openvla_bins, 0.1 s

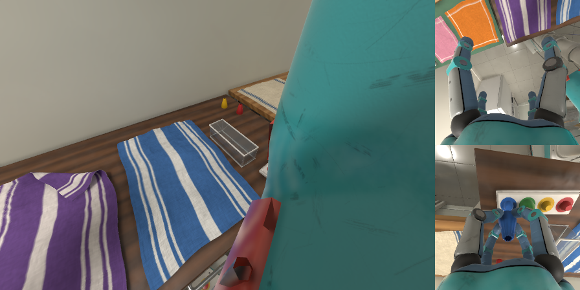R 271 -27 461, 0 71 71, -100 -6 6, 25, tips 0 -18 123, 19 0 123, 0 20 123, -20 0 123. L -416 40 -157, 0 70 71, 51 -61 61, 126, tips 0 73 123, 73 0 123, 0 -73 123, -73 0 123. Base. Head -60 45. Camera 1227, 0 -70 -71

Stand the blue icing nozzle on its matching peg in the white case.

128 130 129 128 128 128 22 128 128 128 128 128 128 128 128 128 128 128 128 128 128 128 128 128 128 255 128 128 128 128 128 128 128 128 128 128 128 128 128 128 128 128 128
